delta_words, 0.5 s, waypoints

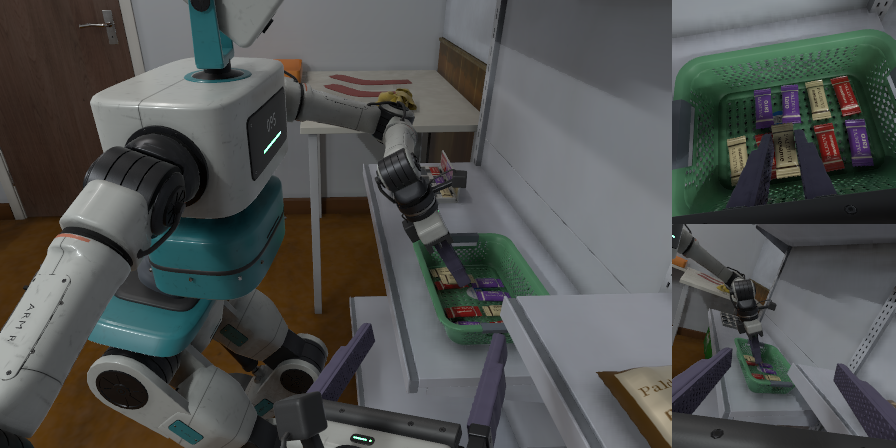R 90 338 346, 45 7 89, 87 -27 -41, 128. L 240 533 736, 52 85 1, 3 0 -100, 27. Base. Camera 589, 0 50 87, 100 1 0

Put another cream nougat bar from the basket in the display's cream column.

R right 0 tipaway 0 L right 9 up 68 away 165 ccw 33 close 5 B500500500
